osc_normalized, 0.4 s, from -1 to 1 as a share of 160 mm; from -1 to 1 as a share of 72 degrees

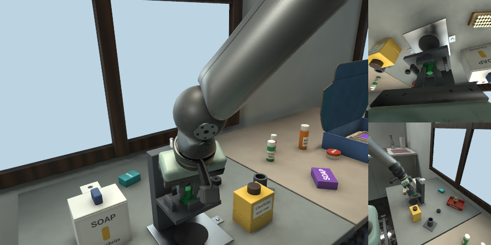R 416 113 119, 46 -16 -88, 26 97 -5, 19. Camera 38 348 413, 81 -50 -31, -54 -84 -4

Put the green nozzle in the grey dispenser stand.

[-0.006, 0.007, 0.019, 0.001, -0.003, 0.000, 0.48]
